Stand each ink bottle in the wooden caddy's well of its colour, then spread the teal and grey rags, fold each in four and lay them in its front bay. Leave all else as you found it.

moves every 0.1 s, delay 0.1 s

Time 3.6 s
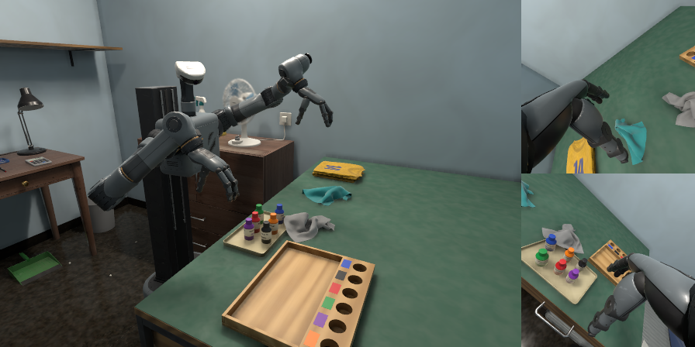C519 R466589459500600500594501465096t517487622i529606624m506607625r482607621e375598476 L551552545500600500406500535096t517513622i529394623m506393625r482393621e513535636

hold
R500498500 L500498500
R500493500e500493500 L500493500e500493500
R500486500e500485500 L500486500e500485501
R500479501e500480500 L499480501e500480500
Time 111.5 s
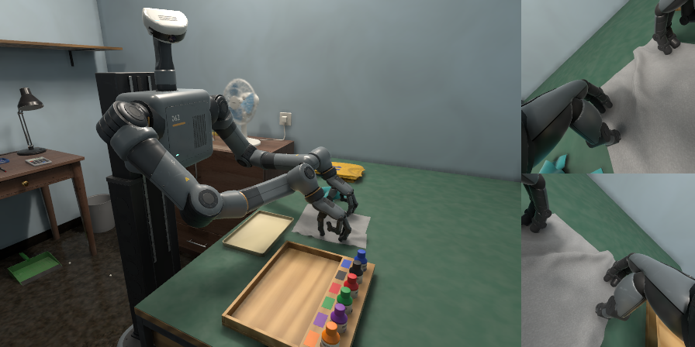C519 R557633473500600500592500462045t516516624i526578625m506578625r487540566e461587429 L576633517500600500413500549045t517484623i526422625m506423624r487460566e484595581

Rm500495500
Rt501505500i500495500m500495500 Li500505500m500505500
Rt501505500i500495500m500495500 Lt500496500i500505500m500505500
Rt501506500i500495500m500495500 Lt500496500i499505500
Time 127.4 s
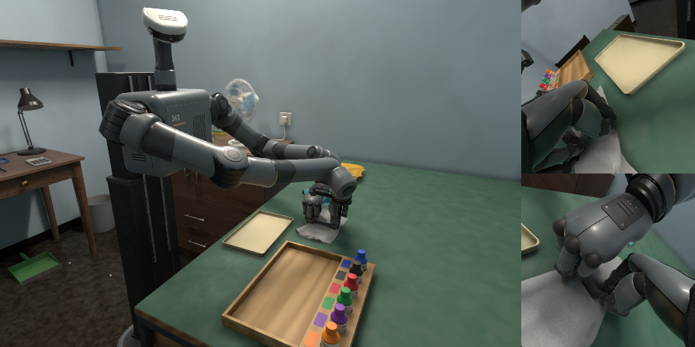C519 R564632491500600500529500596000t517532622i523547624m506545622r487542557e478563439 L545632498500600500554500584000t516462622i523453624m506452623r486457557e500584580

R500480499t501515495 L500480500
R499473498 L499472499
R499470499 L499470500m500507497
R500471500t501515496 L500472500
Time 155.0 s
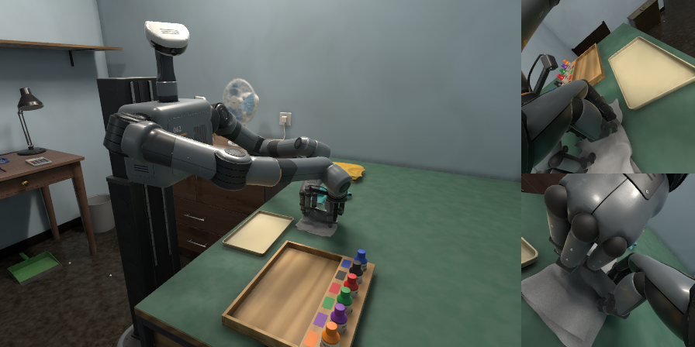C519 R561632495500600500530500595026t517525623i526569624m506568625r487540566e481562430 L540624500499600500533500595001t517470624i524451624m506454623r486458556e497588589

Rt500503500i500497500m500495500
Ri500496500m500495500
Rt500503500m500495500
Rt500503500i500496500m500495500
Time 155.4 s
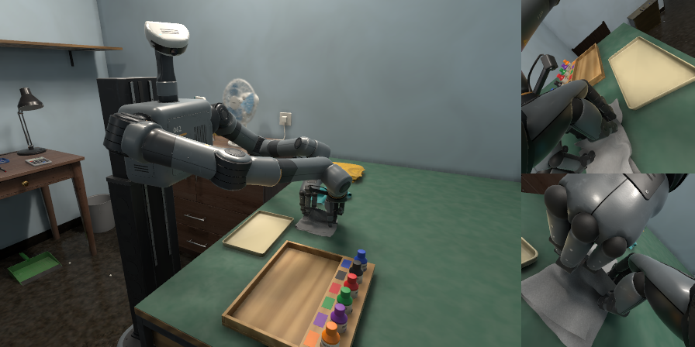C519 R561632495500600500530500595019t517528623i525565624m506562625r487540566e481562430 L540624500499600500533500595001t517470624i524451624m506454623r486458556e497588589

Rt500503500i500496500m500495500
Rt500503500m500495500
Rt500503500i500496500m500495499
Rt500504500i500496500m500494499
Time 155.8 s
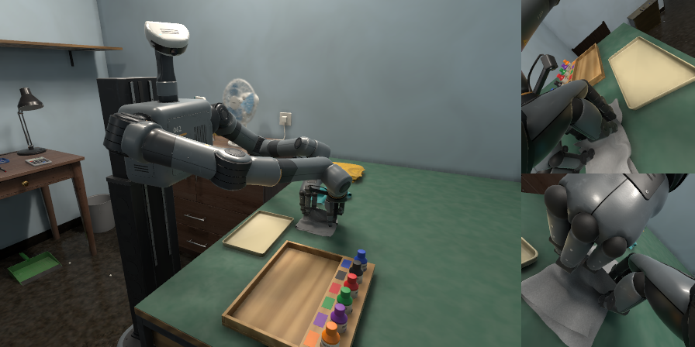C519 R561632495500600500530500595011t517532623i525561624m506556625r487540566e481562430 L540624500499600500533500595001t517470624i524451624m506454623r486458556e497588589

Rt500504500i500496500m500495500
Rt500504500i500495500m500496500
Rt500505500i500495500m500495500
Rt500505500i500495500
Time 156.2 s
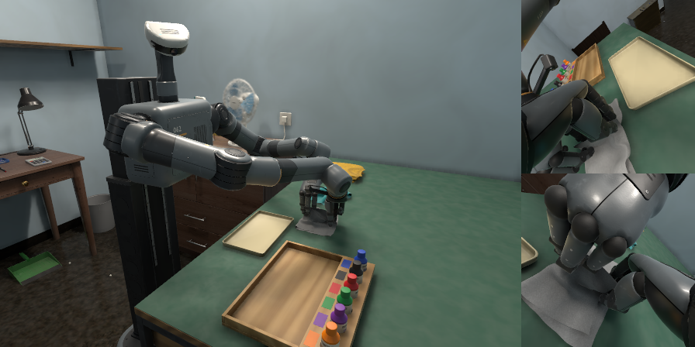C519 R561632495500600500530500595002t517535624i524557625m506551625r487540566e481562430 L540624500499600500533500595001t517470624i524451624m506454623r486458556e497588589

Rt500505500i499494500
Rt500507499i499494499
Rt500504499i499494499
R500501499t501511497i499494498m500494497r500500499
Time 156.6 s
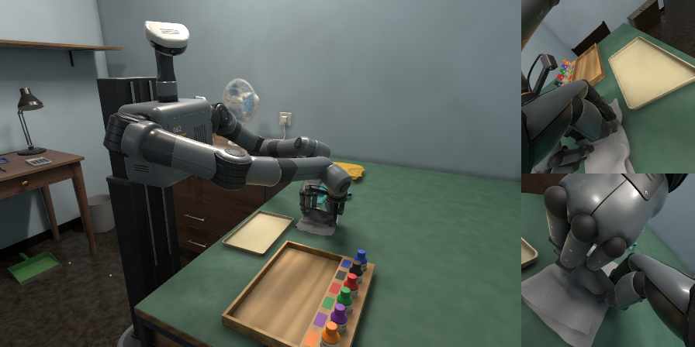C519 R561632495500600501530499595000t517535625i524553626m506550626r487540566e481561430 L540624500499600500533500595001t517470624i524451624m506454623r486458556e497588589

Rt502518494i499491496m500491495r500500497
Rt502523491i499489495m500489493
Rm500489494r500500497
Rr500500497
hold
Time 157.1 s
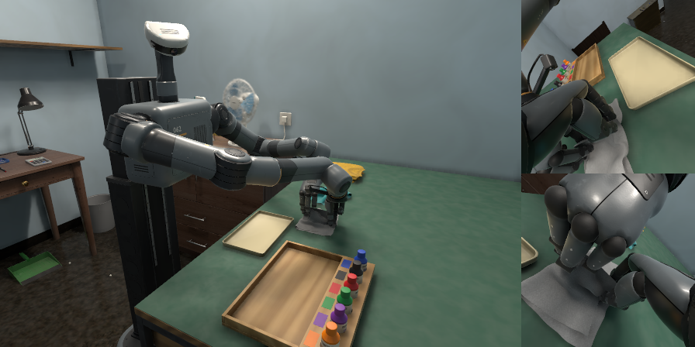C519 R561632494500600501530500595000t517537624i524553625m506549625r487540563e481562430 L540624500499600500533500595001t517470624i524451624m506454623r486458556e497588589

Rr500500497
hold
R500497500r500501497 L500498500
R500490500 L500496500
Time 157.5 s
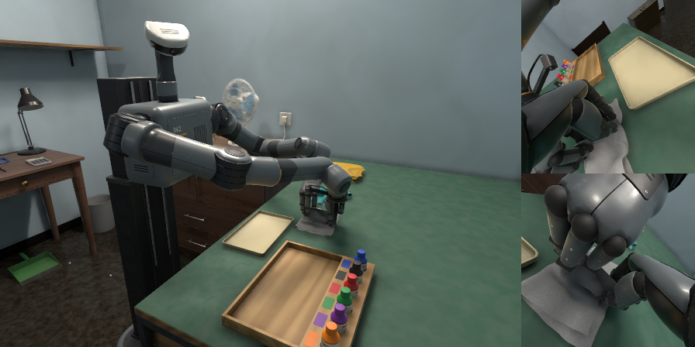C519 R561632494500600500530500595000t517537624i524553625m506549625r487541559e481561430 L540624500499600500533500595001t517470624i524451624m506454623r486458556e497588589

R500482500r500501498 L500493500
R500476500r500501498 L500491500
R499475501 L500491500
R500478500r500501499 L499492500
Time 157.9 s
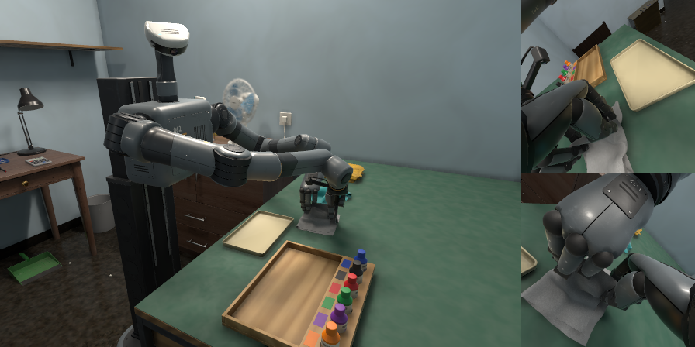C519 R561623494500600500530500595000t516537624i524553625m506549625r487542557e481557427 L541620500500600500533500595001t517470624i524451624m506454623r486458556e497587589

R500486500 L499495500
R500494500 L500498500
hold
hold
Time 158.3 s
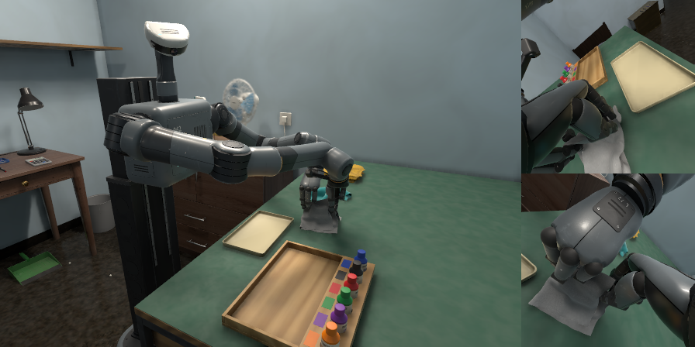C519 R561619494500600500530500595000t516537624i524553625m506549625r486543556e481556426 L540619500499600500533500595001t517470624i524451624m506454623r486458556e498586589

hold
hold
R500492498500502500500 L502490500
R501482497500505500500e500486491 L503479501500502500500
R502472494500509500500 L505468502500504500500
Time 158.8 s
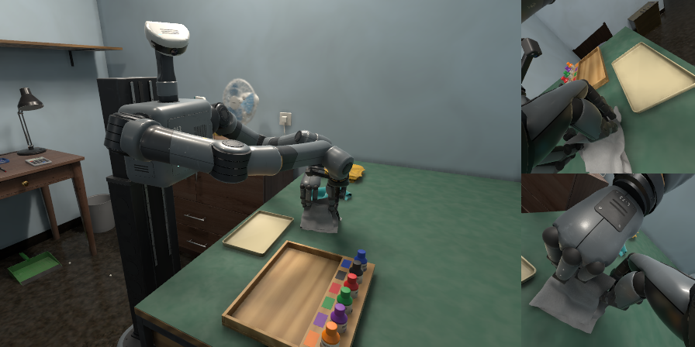C519 R561616494500600500533500594000t516537624i524553625m506549625r486543556e481553424 L541615500499600500534500594001t517470624i524451624m506454623r486458556e499585589

R502466492500510500500 L507462501501506500500
R504468486500509500500 L509463494501505500500
R506475479500507500500 L509471485500504500500
R505486469500505500500 L507485472
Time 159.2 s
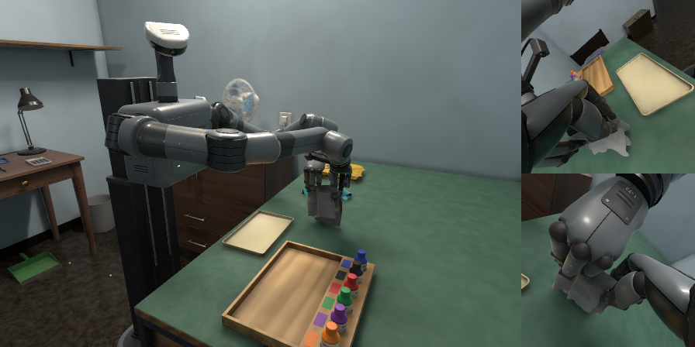C519 R563603488500600500546500589000t516537624i524553625m506549625r486543556e479546417 L545600497500600500540500592001t517470624i524451624m506454623r486458556e507580584

R502497462500503500500 L502497463500500500500
R493507460500503500500e484501471 L493505460500499500500
R484511461500505500500e479499465 L484510461500498500500
R480512462500506500500e477500465 L479512462
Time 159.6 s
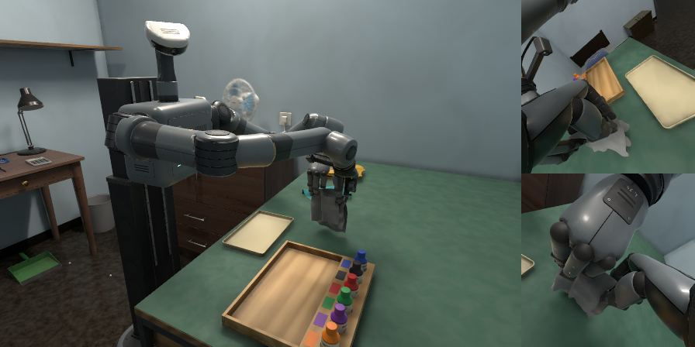C519 R561604471500600500551500586000t516537624i524553625m506549625r486543556e473545405 L543601481499600501540500592001t517470624i524451624m506454623r486458556e513581573

R480512462500506500500e475501467 L478513462499498499500
R480512462500505501500e475502471 L480512463
R480511463500504501500e475502474 L481512463
R481510464e475501477 L481512464500499500500
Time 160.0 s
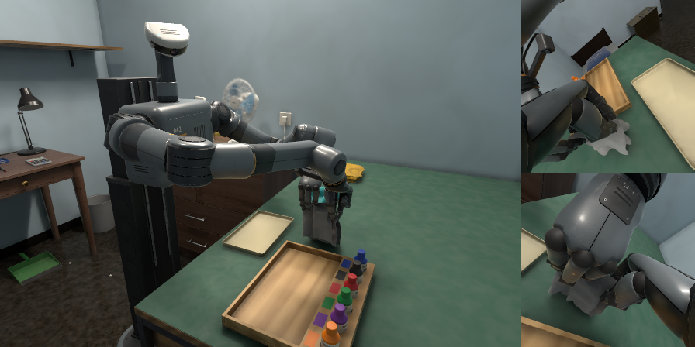C519 R552609455500600500558500581000t516538624i524553625m506549625r486543556e462546392 L534607464499600500538500592001t517470624i524451624m506454623r486458556e514585563

R481509465e475500479 L480511465
R482506465e475499481 L481510466
R482507465e475502483 L482510466
R482506465e476501485 L482509465
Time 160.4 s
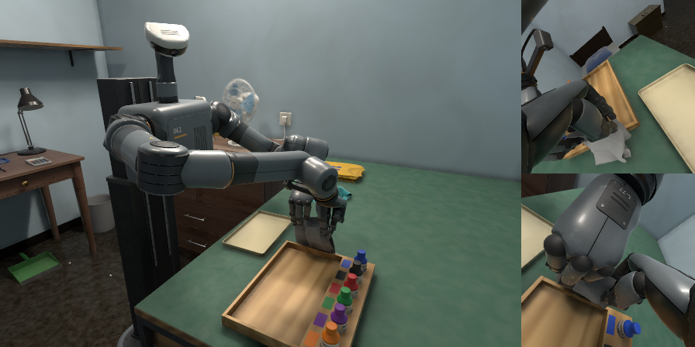C519 R544613439501600500558500581000t516538624i524553625m506549625r486543556e451546384 L525611449499600501537500593001t517470624i524451624m506454623r486458556e515588552

R481507466e476498486 L481510465
R481506465 L481508466
R482505465 L481507466
R482505465 L481506465
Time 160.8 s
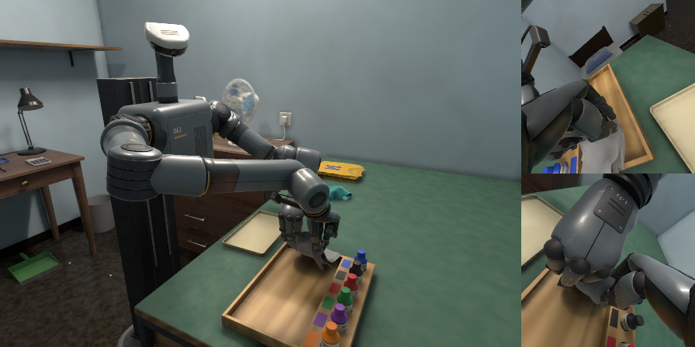C519 R535615424500600500558500581000t516538624i524553625m506549625r486543556e440546378 L517615434499600501537500593001t517470624i524451624m506454623r486458556e514589539

R481505465 L481506465
R481505464 L481505465
R481505464e481495494 L481505465
R481506465 L481505465e494492470
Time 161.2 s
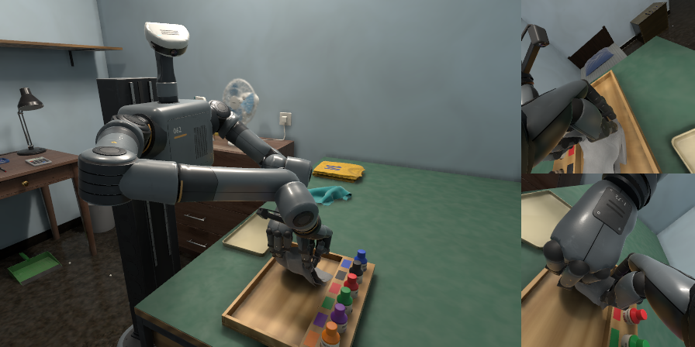C519 R527618408500600500558500581000t516538624i524553625m506549625r486543556e430546375 L509618418499600501537499593001t517470624i524451624m506454623r486458556e511588525

R482506465 L482506466e498486472
R482508467 L483507467e496487473
R483509468 L484509469
R485511471 L485511471
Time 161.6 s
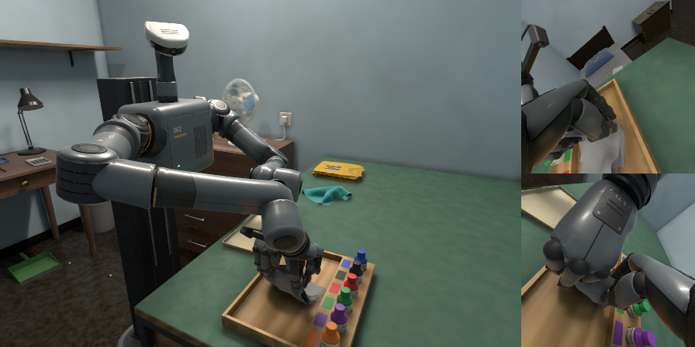C519 R519621394500600500558500581000t516538624i524553625m506549625r486543556e423545373 L501621404499600501537499593001t517470624i524451624m506454623r486458556e509583513

R486512473 L486513474
R487513477 L487512477
R489512480 L489511480e491492482
R492508484 L492509485e496490487
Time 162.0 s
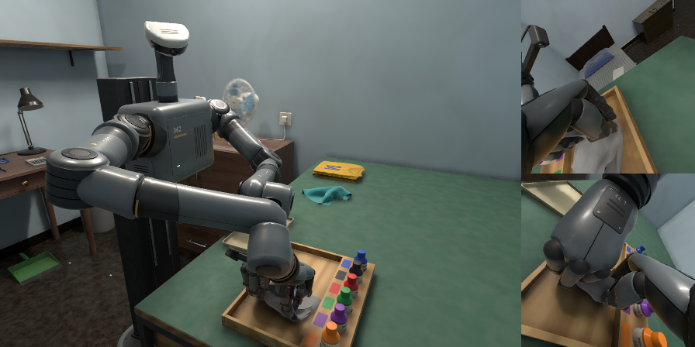C519 R514627383500600500558500581000t516538624i524553625m506549625r486543556e420547373 L495626393499600501537499593001t517470624i524451624m506454623r486458556e503581503

R495506490 L496506490e498492491
R498503495 L498503495e499497496
hold
hold
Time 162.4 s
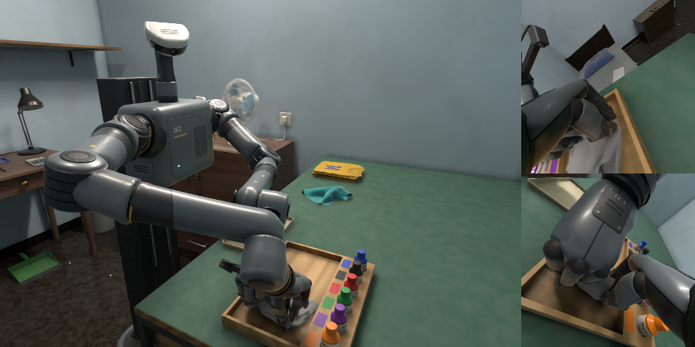C519 R512628380500600500558500581000t516538624i524553625m506549625r486543556e420548373 L494628390499600501537500593001t517470624i524451624m506454623r486458556e503578500

hold
hold
R500499500t502517494i499492497m500493496r500500501 L500499500t501484495i500506498m500504498r500500501
R500498500t501503498i500504500m500506499r500499504 L500498500t501495498i501493501m500490501r500501504e504494500
R500497501t501486500i502517500m500518500r500497507 Lt500508500i502479501m500475502r500501505e506491500
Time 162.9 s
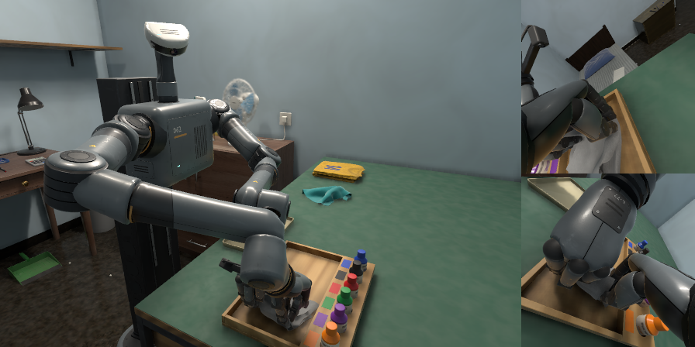C519 R512628380500600500558500581000t517538624i524554625m506551625r487542558e420548373 L494628390499600500537500593001t517469623i524449625m506452624r487458558e503578500

Rt500480500i502520500m500521500r500499506 L500498501t500514500i502475500m500472501r500503507
Rt500480500i502518499m500521499r500500506 Lt499515501i502479498m500479500r500502507
Rm500512500r500500504 Lr500501505
R500499500t500496500m500506500 L500499500t500503500
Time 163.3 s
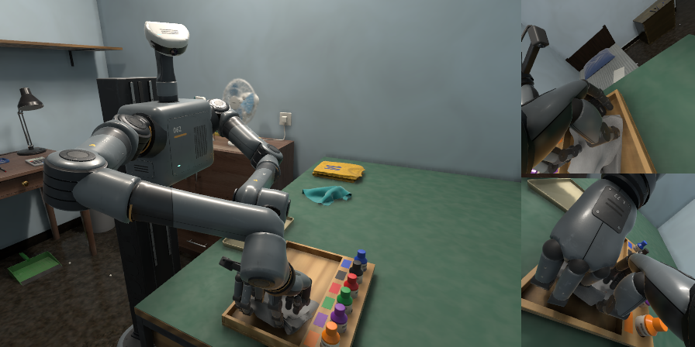C519 R512627381500600500558500581039t517518623i526574624m506575624r487541565e419547373 L494627390499600500537500593041t517482623i526425625m506424625r487460566e504576501

R500497500i500502500 L500497500i500499500
R500487500 L500488500
R499478500 L500478500
R499473501 L500473501
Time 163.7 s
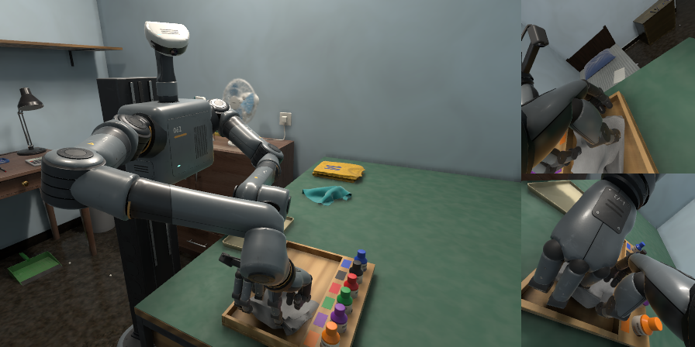C519 R512622380500600500558500581042t517517624i526576624m506576625r487540566e418545372 L494622390499600500537500593043t517483623i526424624m506423625r487460567e505575501

R499473501500501500500 L501474503m500501500e509488502
R497477502500506500500 L506477514500495500500
R495481503500512500500 L511481527500489500500
R492484505501517500500 L516485540500485500500
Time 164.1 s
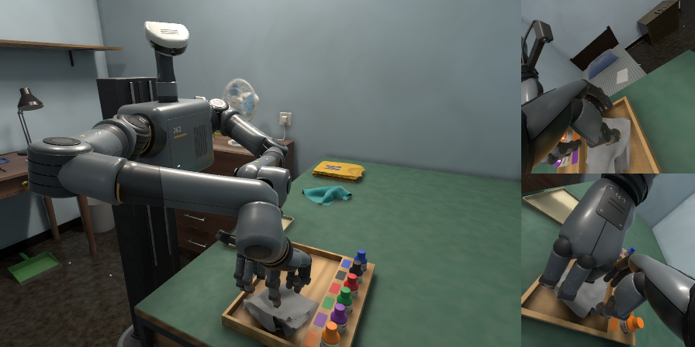C519 R511612381500600500566500575042t517517624i526576624m506576625r487540566e413540372 L497612396500600500530500596042t517483623i526424624m506424624r487460567e512573507

R490486506501520500500 L519486547500482500500e516517546
R489488506500521500500 L521488549501480500500e511518547
R489489505500521500500 L522489549501480500500
R489491505500520500500 L522491549501482500500
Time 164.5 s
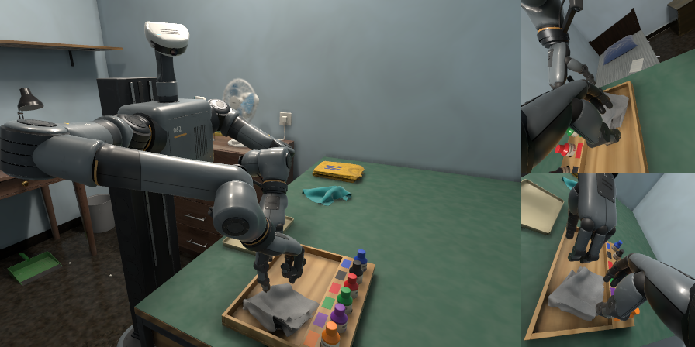C519 R507607383500600500586500552042t517517624i526576624m506576625r487540566e402532374 L505606417500600499501501600042t517483623i526424624m506424624r487460567e518579528

R490492505500518500500 L523494549500483500500
R490495505500514500500 L524498549500486500500
R490499506500510500500 L526501549499489500500
R491501505500508499500 L527503548499490499500
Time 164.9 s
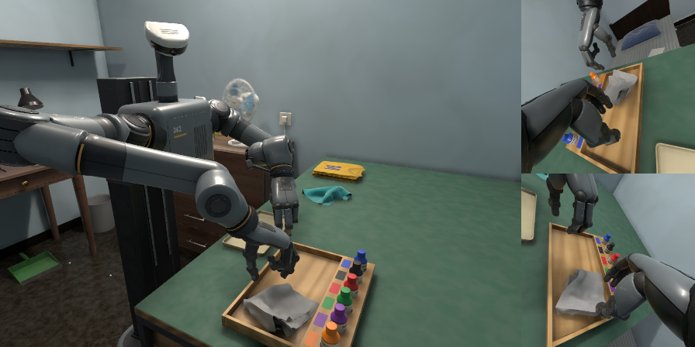C519 R502604386500600500595500532042t517517624i526576624m506576625r487540566e395528376 L516605438500600498480503598042t517483623i526424624m506424624r487460567e518583549

R491501505500507500500 L527505548499491499500
R490501505500507500500 L527505548499491499500
R490501505500508500500 L526504548499490499500
R491502505500508500500 L526504548499490499500
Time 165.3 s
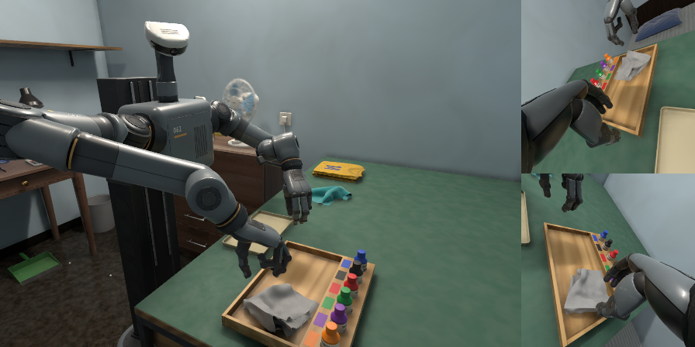C519 R498605388500600500598500521042t517517624i526576624m506576625r487540566e390526378 L528606459503600495466505594042t517483623i526424624m506424624r487460567e513583571

R491501505500507500500 L526504548499491499500
R491501505500507500500 L526505547499491499500
R491501505500507500500 L526504547498490499500
R490501505500507500500 L527504548498490499500
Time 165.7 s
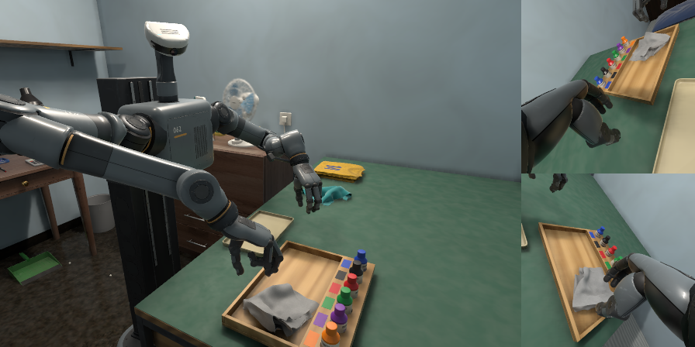C519 R494605390500600500600500510042t517517624i526576624m506576625r487540566e387524380 L539608480505600493453509588042t517483623i526424624m506424624r487460567e503578591

R490502505500507500500 L526504548499490499500
R491502505500508500500 L526504547499490499500e477476531
R491501504500508499500 L526504546499491499500
R492500501500507499500 L522504540499492499500
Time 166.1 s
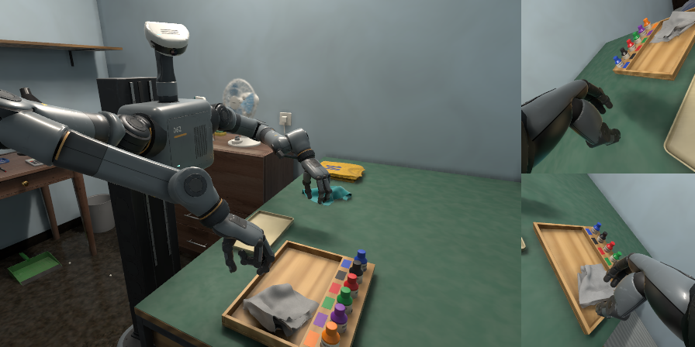C519 R490606392500600500600500498042t517517624i526576624m506576625r487540566e383521382 L551610500508599491441511580042t517483623i526424624m506424624r487460567e493568605

R493500501500505500500e497491505 L518503533499493499500
R494501503500504500500e502485506 L517503529499494499500
R493500502500506500500e505476510 L519503533499493499500
R493500504500506500500e512466515 L522504541499492499500
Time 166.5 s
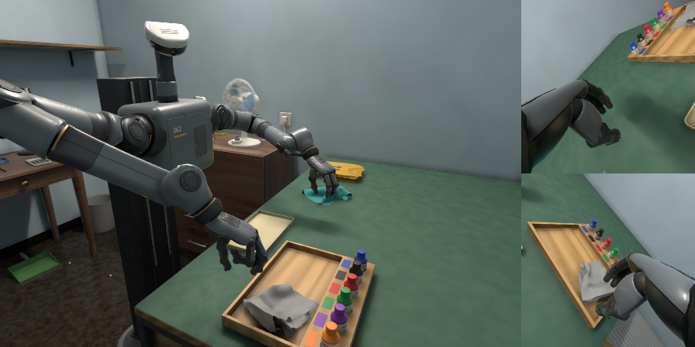C519 R487606392501600500599499489042t517517624i526576624m506576625r487540566e383515385 L559611515510599490433514573042t517483623i526424624m506424624r487460567e486561610

R493502509500506500500e518464517 L524504546498491499500
R492503510501506500500e518468517 L526504548498490499500
R493502508501505500500e514476514 L523504542499491499500
R493502504501504500500e509485510 L517503531499494499500
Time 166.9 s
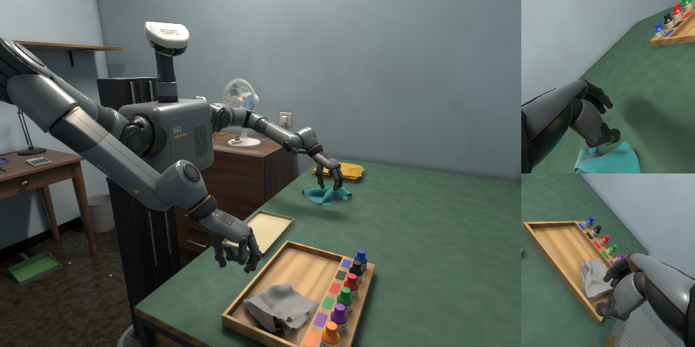C519 R484606396500600499598500481042t517517624i526576624m506576625r487540566e390501392 L570613534513599489425517563042t517483623i526424624m506424624r487460567e480556614

R495501501501503500500e504492506 L510501518500496500500
Re502497502 L504500507
hold
hold
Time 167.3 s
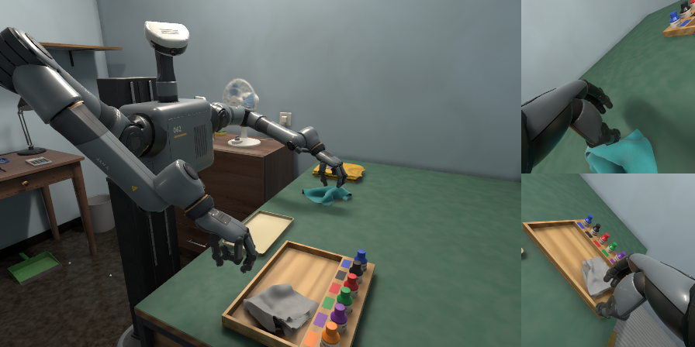C519 R482607396500600500598500478042t517517624i526576624m506576625r487540566e392499393 L572613539513599489422517561042t517483623i526424624m506424624r487460567e479555615

R500500500
L500500500
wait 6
R501500500
R503499499500501499500
R505498497499501497500
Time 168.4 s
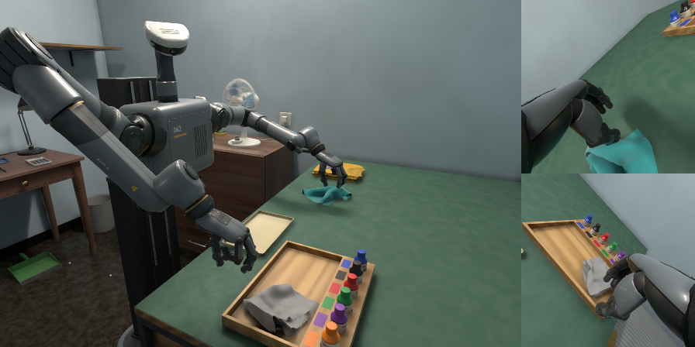C519 R483606396501600500597499477042t517517624i526576624m506576625r487540566e391500393 L573613539513599489422517561042t517483623i526424624m506424624r487460567e479556615

R508498496499501496500e492514491
R510498495499501495500e491519488
R512497494499502495500e490522487
R514497495498502494500e490527485
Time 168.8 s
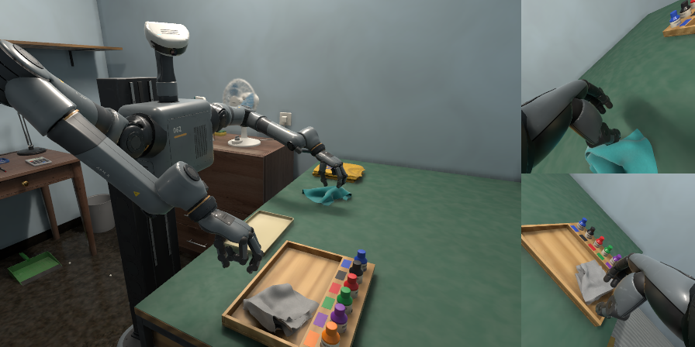C519 R488605394508600498597492475042t517517624i526576624m506576625r487540566e388507388 L572613539513599489422517561042t517483623i526424624m506424624r487460567e479556615

R515498496498502494500e493532484
R517499496499503494500e494535483
R518500498499503495500e496542482
R519502501499502496500e498546483
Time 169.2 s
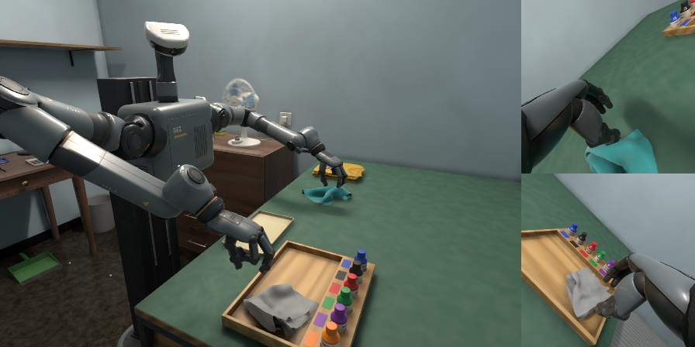C519 R495605392516599496595484472042t517517624i526576624m506576625r487540566e385522381 L572613539513599489422517561042t517483623i526424624m506424624r487460567e479556615

R520503505500501496500e504548486
R521505510e507550487
R521506514501500499500e513554491
R522507521501498500500e520554494
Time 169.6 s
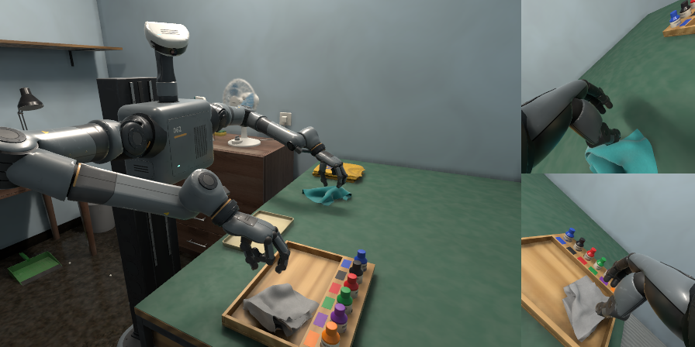C519 R504607396519598497594481471042t517517624i526576624m506576625r487540566e388545376 L572613539513599489422517561042t517483623i526424624m506424624r487460567e479555615

R522507527501497502500e525552497
R521507533501495503500e528550501
R520506538501493504500e530546504
R519504542501491504500e533542508
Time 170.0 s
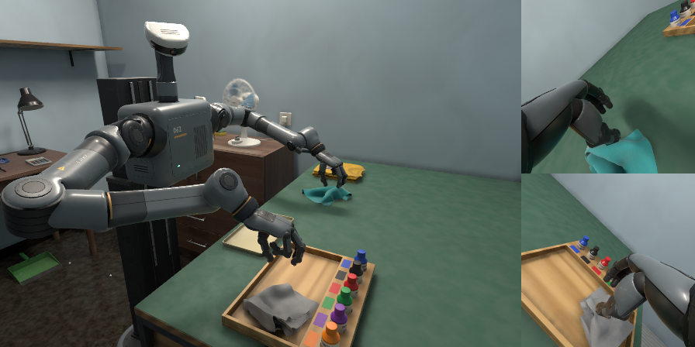C519 R514610410515599499597485478042t517517624i526576624m506576625r487540566e401566376 L573613539513599489422517561042t517483623i526424624m506424624r487460567e479555615

R517502545501490504500e536539512
R515499548501489505500e537535515
R512497548500487505500e537531518
R509496548500487504500e535526519
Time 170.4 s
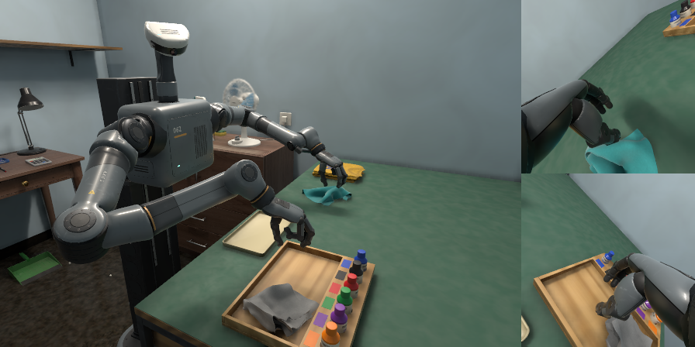C519 R520610431508600502600492496042t517517624i526576624m506576625r487540566e417582382 L573613539513599489422517561042t517483623i526424624m506424624r487460567e479555615

R506494546499487504500e533521519
R504493543499487503500e531517520
R502493538499488503500e527513519
R501493533499490502500e523510517
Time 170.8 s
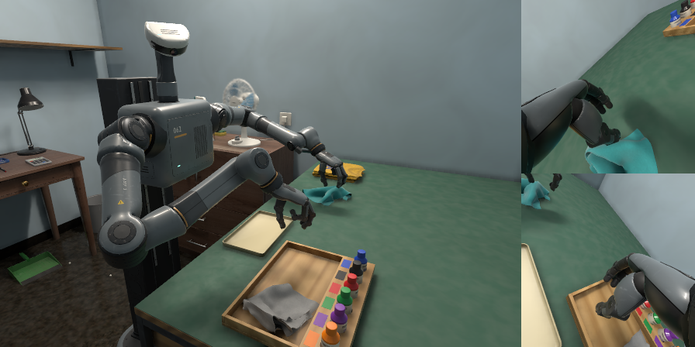C519 R522607449502600502599498515042t517517624i526576624m506576625r487540566e430590390 L573613539513599489422517561042t517483623i526424624m506424624r487460567e479556615

R500493528499491502500e519507515
R499495521499493501500e514506512
R499496515499495501500e509504508
R499498508e506502505
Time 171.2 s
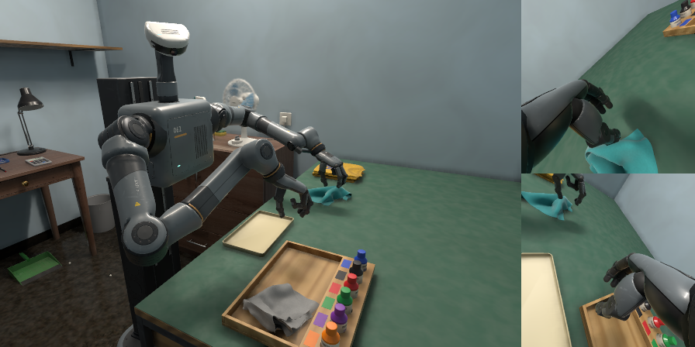C519 R522605459500600500597500526042t517517624i526576624m506576625r487540566e437592396 L573613539513599489422517561042t517483623i526424624m506424624r487460567e479555615

R500499503500499500500
hold
hold
hold
Rt500503499m500499499 L500507496498500498500t500498500i500501500m500501500
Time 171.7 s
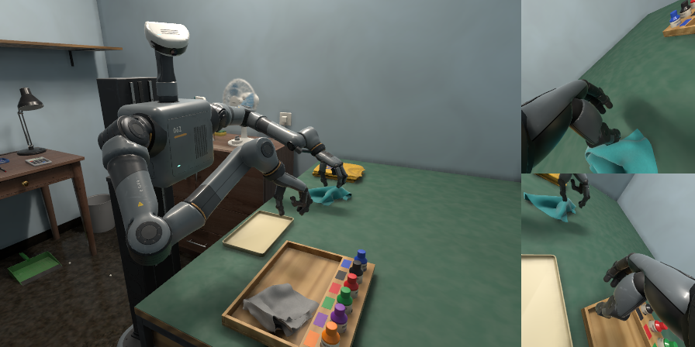C519 R522604460500600500596500526042t517517624i526576624m506576625r487540566e438592396 L573613539513599489422517561042t517483623i526424624m506424624r487460567e479555615

Rt500508499i500497500m500496499r500500499 L501514492497500496500t501490499i500505500m500505499r500499498
Rt500502500i500500501m500499500r500500501 L501522488496500494500t500497500i500501500m500502500r500499500
Rt500507500i500497500m500496500r500500499 L502528485494500492500t501489498i500506499m500506498r500500498
Rt500497500i500499500m500501500r500500501 L501527487495500494500t499504500i500499500m500498500r500500501
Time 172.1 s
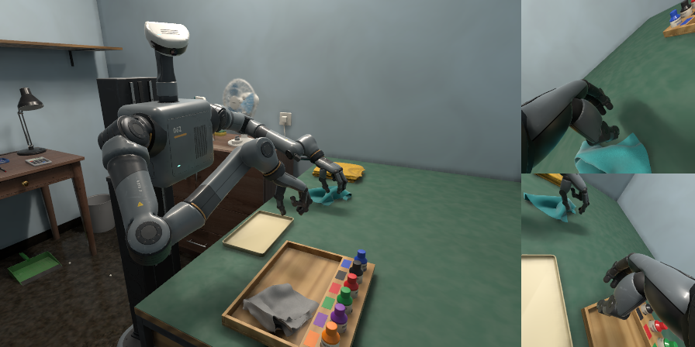C519 R522604460500600500596500526036t517522623i526575625m506574624r487540566e438592396 L573622534521596483424527559032t517476623i526427624m506428624r487459566e476570613

Rt500497500i500499500m500501500 L500523492497500496500t499505501
Ri500501500 L499519496m500496501
L499516499
L496508496
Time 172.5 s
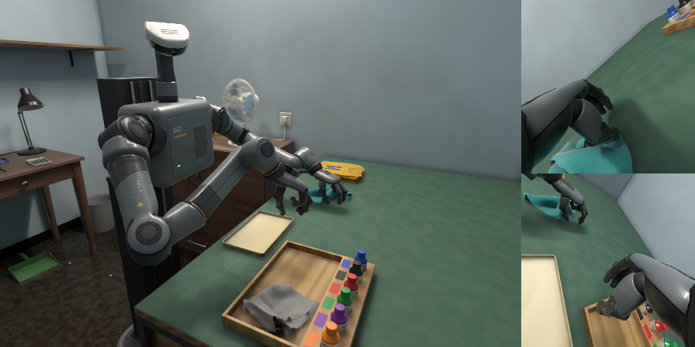C519 R522604460500600500596500526038t517519623i526574625m506574624r487540567e438592396 L573630531525595480425532559039t516481624i526426624m506426624r487459566e474579609

L491504493
L487504488t502501500
L484503485
L478503482t504503500
